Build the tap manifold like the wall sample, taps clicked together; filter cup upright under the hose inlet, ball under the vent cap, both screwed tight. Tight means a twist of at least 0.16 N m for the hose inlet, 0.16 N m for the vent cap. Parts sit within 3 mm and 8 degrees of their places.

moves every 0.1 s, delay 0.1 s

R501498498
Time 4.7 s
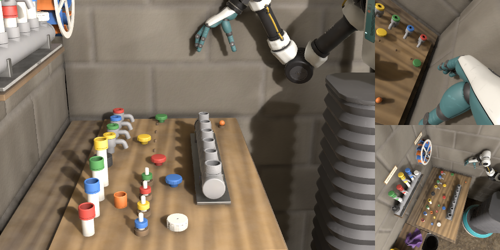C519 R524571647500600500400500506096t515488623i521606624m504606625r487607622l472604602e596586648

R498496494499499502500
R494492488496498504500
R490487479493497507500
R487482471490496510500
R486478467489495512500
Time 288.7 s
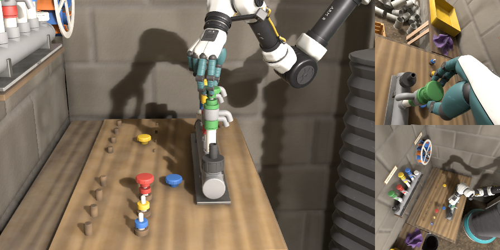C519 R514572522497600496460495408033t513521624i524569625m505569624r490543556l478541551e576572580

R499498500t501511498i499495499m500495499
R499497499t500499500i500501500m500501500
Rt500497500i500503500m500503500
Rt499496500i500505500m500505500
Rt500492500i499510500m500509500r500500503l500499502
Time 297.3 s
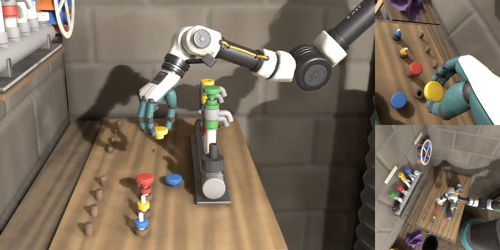C519 R483597522500600500423500436034t515521624i524571625m506571625r490543556l478542551e577565545

B536561441
B533557445
B531554449
B527549454
B523542460
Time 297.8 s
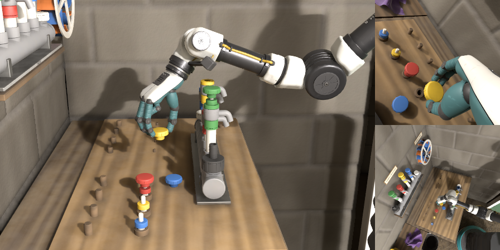C519 R483598521500600500411500454034t515521624i524571625m506571625r490543556l478542551e581564522

B519535467
B515527475
B510518483
B505509491
R502498501
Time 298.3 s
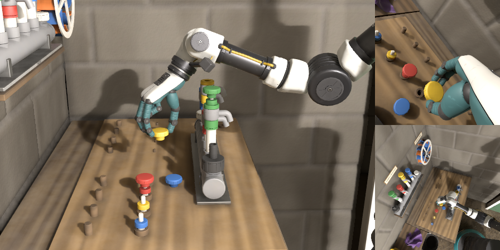C519 R483597520500600500408500462034t515521624i524571625m506571625r490543556l478542551e581565514

hold
hold
hold
hold
hold
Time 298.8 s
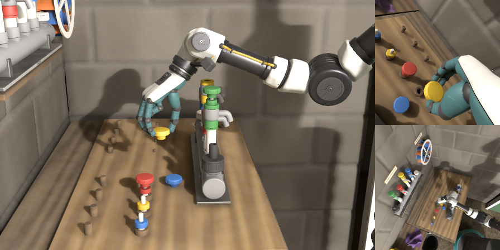C519 R484597521500600500408500462034t515521624i524571625m506571625r490543556l478542551e581565513

hold
hold
R499502490500499500500
R497506478500497500500
R493511465500496500500
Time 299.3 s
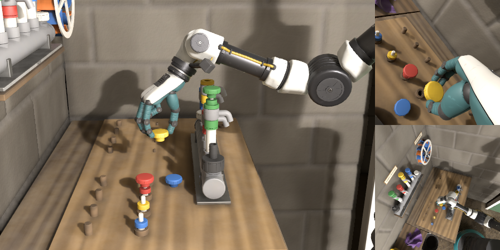C519 R483598518500600500408500461034t515521624i524571625m506571625r490543556l478542551e581565512

R491514458500495500500
R491518453500494500500
R491519454500494501500
R492519454500495501500
R493519457500495501500
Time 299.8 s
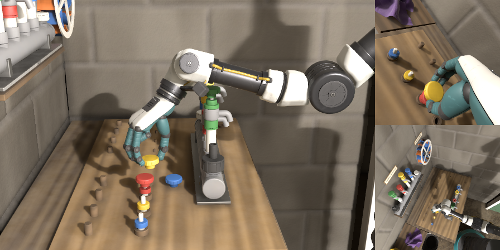C519 R478609494500600500412500452034t515521624i524571625m506571625r490543556l478542551e576564495

R495515464500496500500
R497510474500497500500
R499505486t500517497m500491497
R501501495501499501500
hold
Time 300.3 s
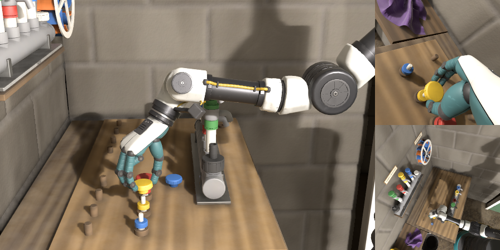C519 R476614483500600500415500448034t514521624i524570625m506571625r490543556l478542551e574563488

R501498499500500500500
R501498499
hold
R501500499500500499500
R500502499501500498500
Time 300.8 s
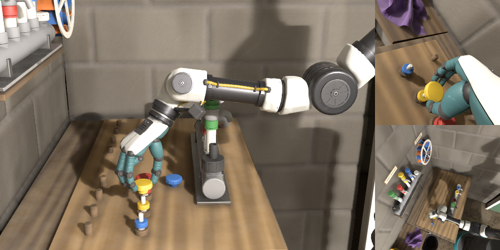C519 R476615483501600500415501448034t514521624i524570625m506571625r490543556l478542551e574562488

R500503499501500498500
R501503499
R501504499
R501504499
R501504499
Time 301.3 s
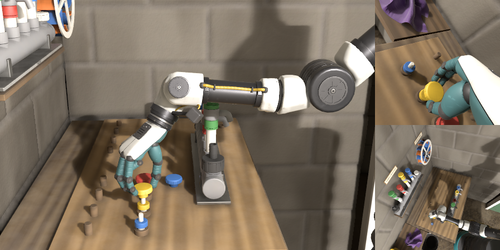C519 R476617483503600501415503448034t514521624i524570625m506571625r490543556l478542551e572561487

R501503499t502518496
R501501499
hold
hold
R501501499t503527492i498487497m500487495r500500501
R501505499t504537486i497482495m500482493
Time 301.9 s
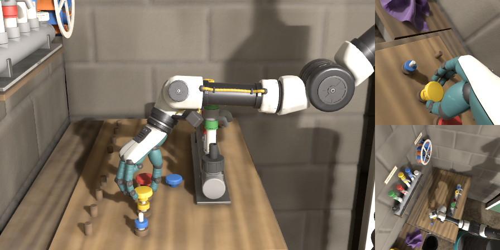C519 R476619483502600501415502448034t514521624i524570625m506571625r490543556l478542551e572561487

R501507499
R502508500t505538486i497481495m500481493
R502511500r500500499
R503515499
R503518499
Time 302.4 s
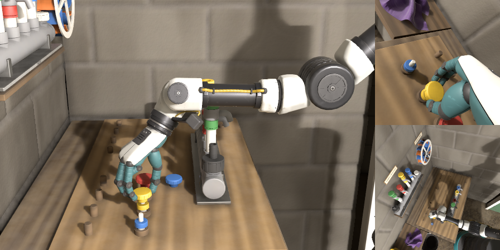C519 R475620483501600501415501448033t515522624i524570625m506571625r490543556l478542551e571560487

R504520499
R504520500
R505520500
hold
hold
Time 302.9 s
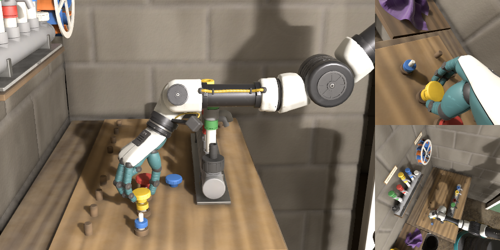C519 R475621483501600501415501448033t515521624i524569625m506570625r490543556l478542551e570559487

R505508500t503536487i498483495m499483494
R505497500t502531490i498485496m499485495
R504487500t502527492i498487497m499487496
R504475502500499499500t502525493i498488497m500488496
R508464511500496500500t502523494i498489498m500488497
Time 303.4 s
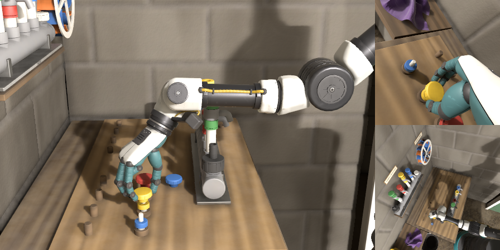C519 R475618483503600500415502447034t515521624i524570625m505571625r490543556l478542551e572561488

R514459522500494501500t502522495m501489497
R518461531500493501500t501521495i499489498
R518464535500493500500t501520495i499490497
R519466539500492499500m500490497
R519466539499492499500i498491498
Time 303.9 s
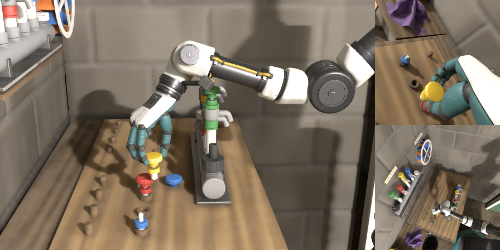C519 R482601495501600501420501440034t515521624i524569626m506571625r490543556l478542551e576564497

R519466539499492500500
R520465538500492500500t502519496
R520465538500492500500
R519465537500493500500
R518465538499493500500
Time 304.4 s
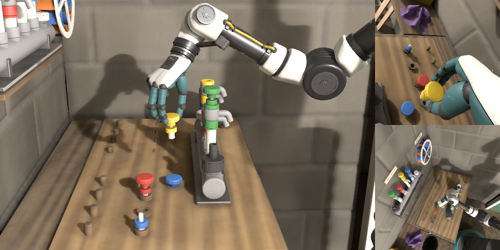C519 R491585515501600501430501429034t515521624i524570626m506571625r490543556l478542551e579561518

R518465538499492500500
R519467538500492500500
R520467538500492500500
R521469539500492500500
R522472541499492500500
